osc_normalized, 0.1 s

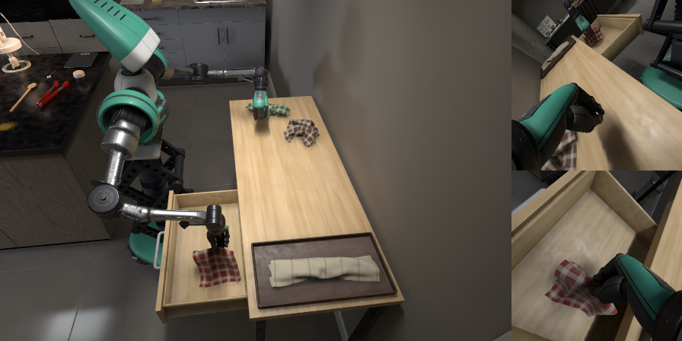R 278 -512 839, -1 -41 -91, 1 91 -41, 0, tips 15 37 125, 20 52 126, 3 52 126, -13 47 122, -28 49 109. L 521 161 950, 0 0 -100, 18 98 0, 0, tips 14 -42 123, 22 -51 126, 4 -50 125, -12 -51 122, -28 -53 109. Base. Camera 354 -1139 1863, 9 71 -70, 99 -12 0

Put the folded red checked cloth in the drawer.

[0.003, 0.039, -0.026, -0.025, 0.000, 0.000, 1.00, 0.000, 0.000, 0.000, 0.000, 0.000, 0.000, 0.000, 0.000, 0.000, 0.000, 0.000, 0.000, 0.000, 0.000, 0.000, 0.000, 0.000, 0.000, 0.000, 0.000, 0.000, 1.00, 0.000, 0.000, 0.000, 0.000, 0.000, 0.000, 0.000, 0.000, 0.000, 0.000, 0.000, 0.000, 0.000, 0.000, 0.000, 0.000, 0.000, 0.000]
